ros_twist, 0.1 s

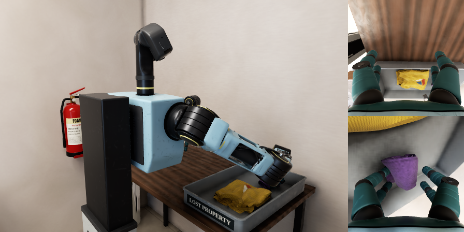R 654 -163 43, 44 41 -80, 5 87 49, 62, tips 18 -38 131, 19 40 131, -19 40 131, -19 -40 131. L 412 128 192, 0 -4 -100, 100 1 0, 112, tips 18 66 131, 19 -66 131, -19 -66 131, -19 66 131. Base. Camera -401 -703 562, 63 76 -18, 77 -64 0

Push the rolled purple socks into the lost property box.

right_twist: {linear: {x: 0.001, y: -0.010, z: 0.000}, angular: {x: -0.11, y: 0.02, z: -0.01}}
right_gripper: {position: 0.072}
right_thumb: {thumb_x: 0.000, thumb_y: 0.000, thumb_z: 0.000}
right_index: {index_x: 0.000, index_y: 0.000, index_z: 0.000}
right_middle: {middle_x: 0.000, middle_y: 0.000, middle_z: 0.000}
right_ring: {ring_x: 0.000, ring_y: 0.000, ring_z: 0.000}
left_twist: {linear: {x: 0.000, y: 0.000, z: 0.000}, angular: {x: 0.00, y: 0.00, z: 0.00}}
left_gripper: {position: 0.112}
left_thumb: {thumb_x: 0.000, thumb_y: 0.000, thumb_z: 0.000}
left_index: {index_x: 0.000, index_y: 0.000, index_z: 0.000}
left_middle: {middle_x: 0.000, middle_y: 0.000, middle_z: 0.000}
left_ring: {ring_x: 0.000, ring_y: 0.000, ring_z: 0.000}
cmd_vel: {linear: {x: 0.000, y: 0.000}, angular: {z: 0.00}}
